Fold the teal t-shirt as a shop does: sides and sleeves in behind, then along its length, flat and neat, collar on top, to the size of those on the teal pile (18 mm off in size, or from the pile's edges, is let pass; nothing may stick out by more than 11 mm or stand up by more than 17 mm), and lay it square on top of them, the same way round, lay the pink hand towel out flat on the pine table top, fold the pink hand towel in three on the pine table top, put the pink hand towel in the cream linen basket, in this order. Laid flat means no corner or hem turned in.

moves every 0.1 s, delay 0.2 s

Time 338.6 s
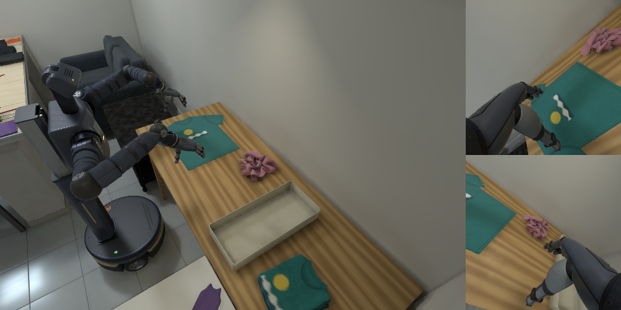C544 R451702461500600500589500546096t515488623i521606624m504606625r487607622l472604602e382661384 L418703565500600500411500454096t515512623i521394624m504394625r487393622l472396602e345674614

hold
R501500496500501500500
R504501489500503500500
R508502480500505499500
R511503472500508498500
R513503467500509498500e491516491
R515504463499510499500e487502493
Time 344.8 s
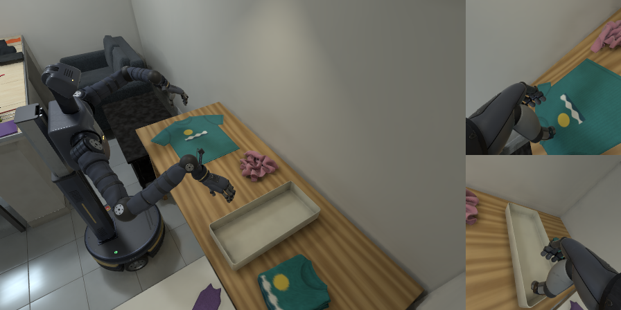C544 R490719422508600498599492486057t515511624i521583625m504583625r488583622l473585609e398709394 L421706578500600500413500451057t515489624i521418626m504417625r488416622l473415609e340678618

R498504540500492501500 L502504510
R498504540501493501500 L503504511500499499500
R498504540501493501500 L503504512
R498504540501492501500 L503504512
R499504541500493501500 L503504512
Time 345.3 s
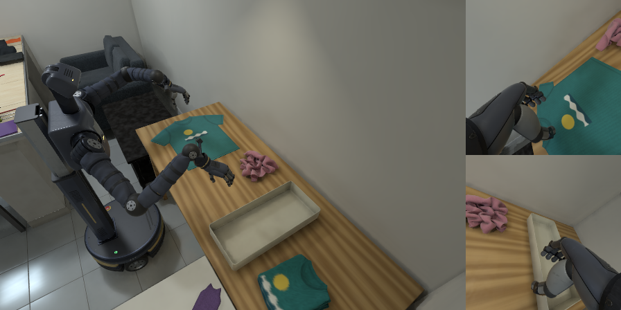C544 R489721444506600500600494500057t515511624i521583625m504583625r488583622l473585609e404714403 L423709584500600500413500451057t515489624i521418626m504417625r488416622l473415609e338679620

R499505542500494501500 L503505514500499500500
R499506545500494501500 L504507516
R500506546500493501500 L505509518
R501506547500493501500 L505510519
R501506548500494500500 L505511521500499500500e494503504
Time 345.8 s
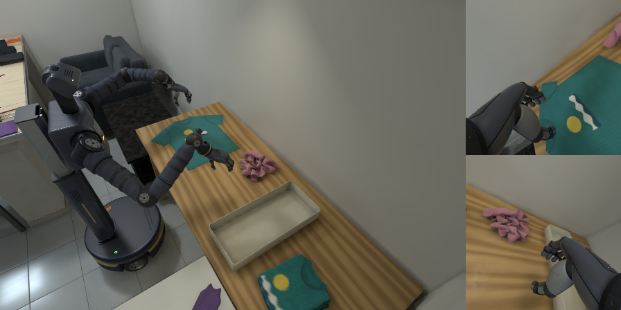C544 R488724468504600500599496513057t515511624i521583625m504583625r488583622l473585609e411718416 L425712592500600500413500450057t515489624i521418626m504417625r488416622l473415609e336681621

R501507549500494500500 L505512522
R501508549500493500500 L506513522
R501509548500493500500 L506515523500499500500
R501509547500494501500 L506515524
R502510546500494501500 L506516524
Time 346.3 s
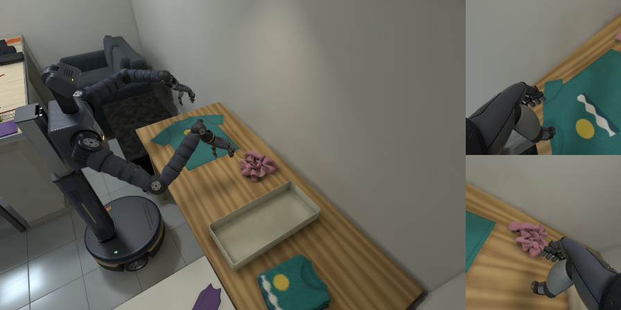C544 R488728495503600500597497526057t515511624i521583625m504583625r488583622l473585609e417720434 L428719604500600500414500449057t515489624i521418626m504417625r488416622l473415609e333684623

R502510545500493500500 L506517523
R502511543500493500500 L506518522501499499500
R502512541500494500500 L505519522
R502513538501494500500 L505520522500499500500
R502514535501494500500 L505522521
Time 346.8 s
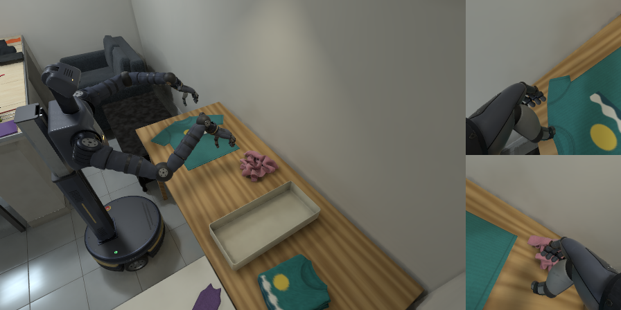C544 R489734520501600500593499538057t515511624i521583625m504583625r488583622l473585609e420719453 L431728617500600500415500448057t515489624i521418626m504417625r488416622l473415609e332689624

R503515531500494500500 L505522518
R503515527500493500500 L504522517e501508499
R502516523500493500500 L504523515500499499500e501506499
R502518519500494500500 L503525513
R502523515500496500500 L503528511
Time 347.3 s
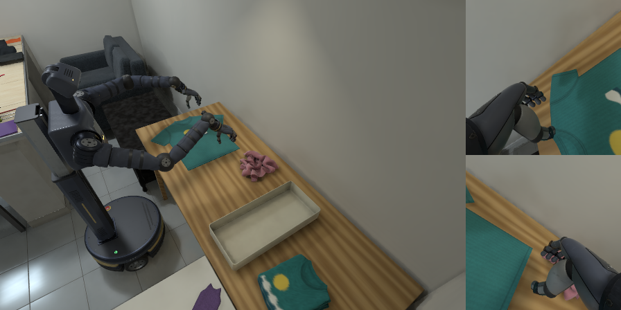C544 R491742538500600500587500549057t515511624i521583625m504583625r488583622l473585609e419718467 L434741628500600500415500447057t515489624i521418626m504417625r488416622l473415609e332694623

R502528511 L502530510
R501533508 L502533508
R501534506 L501533506
R501528504 L501527503
R501520501 L500519503
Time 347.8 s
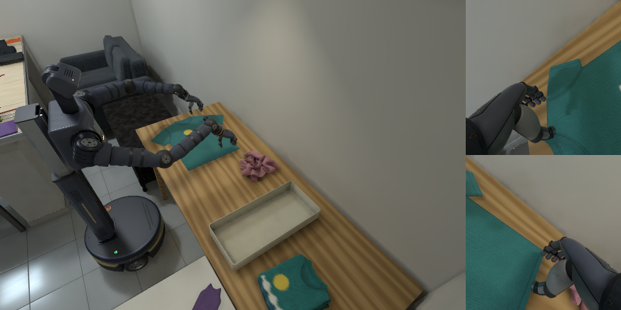C544 R491757545500600500585500553057t515511624i521583625m504583625r488583622l473585609e416719474 L435757633500600499415500447057t515489624i521418626m504417625r488416622l473415609e333701622

R500510500 L500510501
hold
hold
R500500500
hold
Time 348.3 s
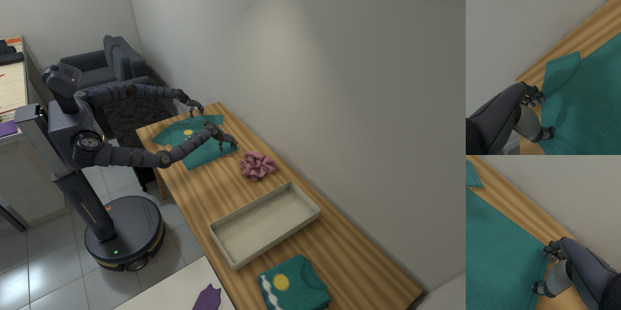C544 R492765546500600500585500553057t515511624i521583625m504583625r488583622l473585609e415722476 L435765634500600500415500447057t515489624i521418626m504417625r488416622l473415609e334706620

hold
R500500500 L500501500
R500502500 L500502500
R500503500
R499503500 L500501500
R499503500 L499502500
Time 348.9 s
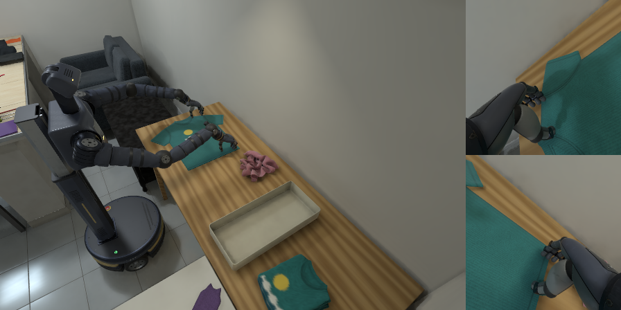C544 R492765546500600500585500553057t515511624i521583625m504583625r488583622l473585609e415722476 L435765634500600500416500447057t515489624i521418626m504417625r488416622l473415609e334706620

R500503499
R500504499 L500501500
R500503500 L500502500
R500503500 L500502500
R500503500 L500502500
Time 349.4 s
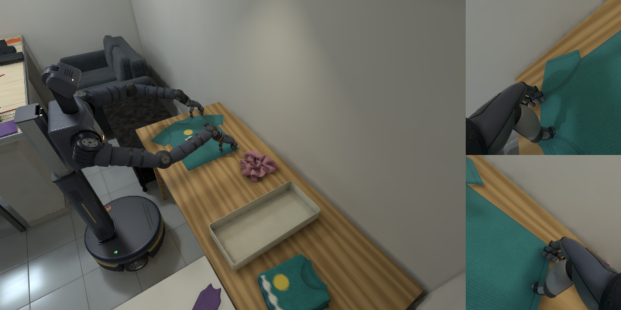C544 R492767546500600500585500553057t515511624i521583625m504583625r488583622l473585609e414722476 L435766634500600500416500447057t515489624i521418626m504417625r488416622l473415609e334706620

R500504500
R500503500 L500501500
R499504500 L500501500
L500502500
hold
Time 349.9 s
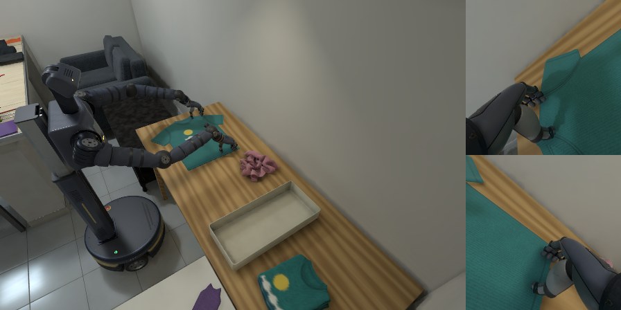C544 R492768546501600500585500553057t515511624i521583625m504583625r488583622l473585609e414723477 L435767634500600500415500447057t515489624i521418626m504417625r488416622l473415609e334707620

R500505499 L501502500
hold
hold
Rt501500501
hold
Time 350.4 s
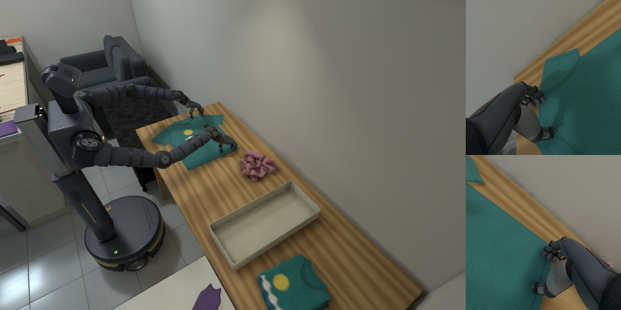C544 R492768546501600500585499553057t515511624i521583625m504583625r488583622l473585609e414723477 L435768634500600500415500447057t515489624i521418626m504417625r488416622l473415609e335707619

hold
Rm500501500 L500502500
Rt501500500 L500503500
L501504500
L501504500
R500504500 L500505500
R500505500 L500505500500500501500
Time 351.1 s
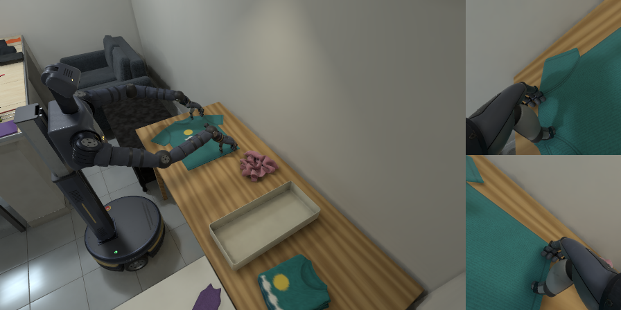C544 R492768546500600500585500553057t515511625i521583625m504583625r488583622l473585609e414722477 L435768634501600500416501446057t515490624i521418626m504417625r488416622l473415609e335708619

hold
Ri501500500m500500501 Lt501500500
Li500499499m500499500
hold
Rt501499499
hold
R500505500500500501500t501503500i499496500m500496500r500496500l500496500 Lt501495501i500504501m500504501r500504500l500504500
Rt500506501i499495500m500495500r500495500l500495500 L500504500i500505501r500505500l500505500
Rm500495500r500495500l500495500 Lm500505500r500505500l500505500
Rt500505500i500495500m500495500r500495500l500495500 Lt500496500i500505500m500505500r500505500l500505500
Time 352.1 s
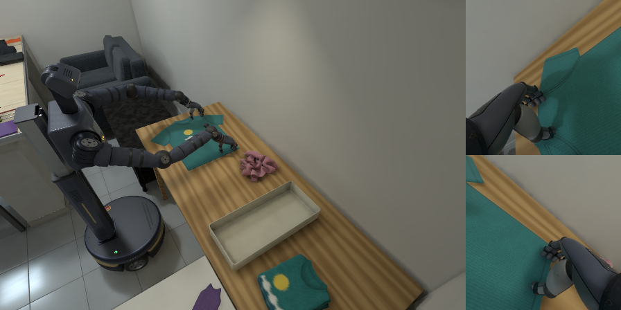C544 R492768546501600500584499554055t515511624i521581625m504582625r488581622l473583609e414723477 L435768634500600500416500447055t515489625i521419625m504419625r488418622l473417609e335708619

Ri500495500m500495500r500495500l500495500 Lt500496500i500505500m500505500r500505500l500505500
Rt500504500i500495500m500495500r500495500l500495500 Li500505500m500505500r500505500l500505500
Rt500505500i500495500m500495500r500495500l500495500 Lt500495500i500505500m500505500r500505500l500505500
Ri500495500m500495500r500495500l500495500 Li500506500m500505500r500505500l500505500
Rt500506500i500494500m500495500r500495500l500495500 Lt500494500i500506500m500505500r500505500l500505500
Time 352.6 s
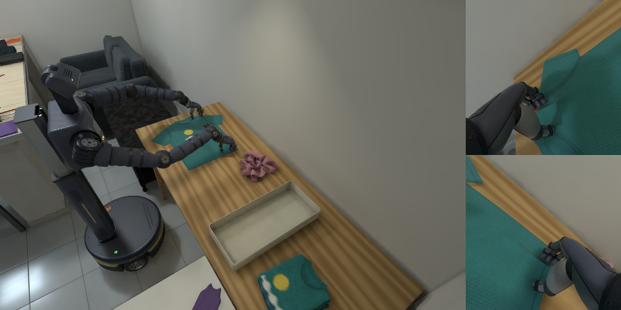C544 R492768546500600500584500554045t515515625i521574626m504574625r488574622l473575609e414722477 L435768634500600500416500447045t515485625i521425626m504426625r488426622l473425609e335708619

Rt500506500i500494500m500495500r500495500l500495500 Lt500493500i500506500m500505500r500505500l500505500
Rt500506500i500494500m500495500r500495500l500495500 Li500506500m500505500r500505500l500505500
Rt500507500i500494500m500495500r500495500l500495500 Lt501492499i500506500m500505500r500505500l500505500
Rt500507500i500494500m500495500r500495500l500495500 Lt501492499i500506500m500505500r500505500l500505500
Rt500508500i500494500m500495500r500495500l500495500 Lt500492500i500506500m500505500r500505500l500505500
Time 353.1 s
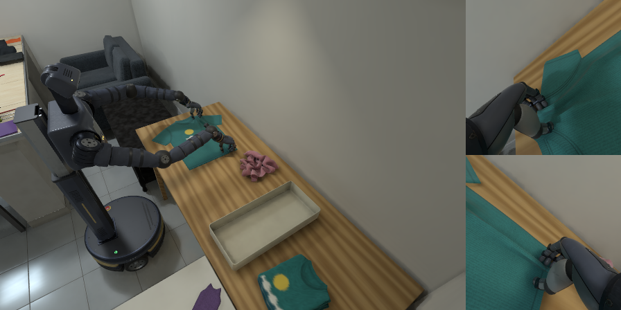C544 R492768546500600500584500554032t515520625i521567626m504566625r488566622l473567609e414722477 L435768634500600500416500447031t514480625i521433626m504433625r488434622l473433609e335708619

Rt501508499i500493499m500495500r500495500l500495500 Lt500494500i500507500m500505500r500505500l500505500
Rt501509499i500493499m500495500r500495500l500495500 L500505501t500495500i500507500m500505500r500505500l500505500
Rt500508499i500494500m500495500r500495500l500495500 Lt500494500i500507500m500506500r500505500l500505500
Ri500495500m500495500r500494500l500495500 Lt500493500i500508500m500506500r500505500l500505500
Rt500506500i500495500m500495500r500494500l500495500 Lt500493500i500508499m500506500r500505500l500505500
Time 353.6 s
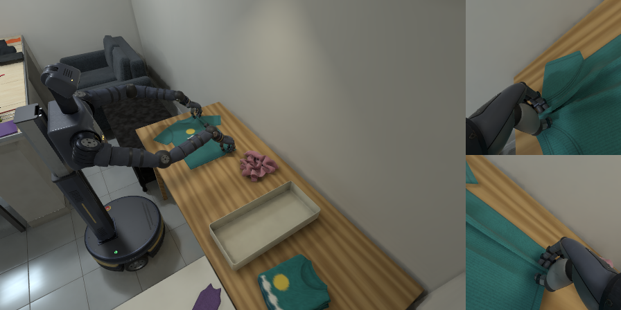C544 R492768546500600500584500554015t515528625i521557625m504558625r488558622l473559609e414722477 L435768634501600500416501447014t515471625i521442626m504441626r488442622l472441609e335708619

Rt500506500i500494499m500495500r500494500l500495500 Lt500492499i500508498m500506499r500505500l500505500
Rt500506500i500494499m500495500r500494500l500495500 Lt500492499m500506499r500506500l500505500
Rt500508500i500494499m500495500l500495500 Lt500496499m500506500r500506500l500505500
Rt500503499m500494499 Li500502499m500506499
Rt502519494i499490497m500495498 Lt501480493i499510496m500505497
